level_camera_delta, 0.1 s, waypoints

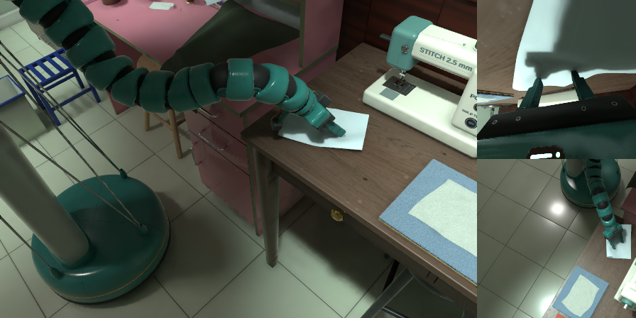R 179 709 720, 62 76 18, -37 9 92, 56. Camera 1488, -7 75 66, 100 9 0

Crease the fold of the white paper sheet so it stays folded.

R508504479498500500551
